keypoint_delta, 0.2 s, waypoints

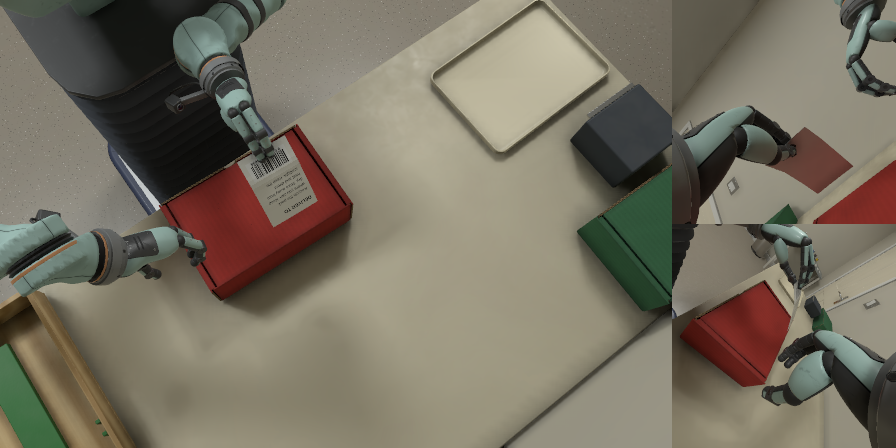R -214 807 184, 9 98 -15, 88 -1 47, 40, tips 13 13 104, 17 66 105, 3 65 105. L -97 783 335, 50 42 -76, -23 91 35, 0, tips 13 -37 104, 17 -45 106, 4 -46 105. Base. Camera 966, 1 96 29, 100 -1 0

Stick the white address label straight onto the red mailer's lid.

R500500500496500497504500501t500500500i500500500m500500500 L472509478496503500498495497t502488495i499511495m500506497 B500500500
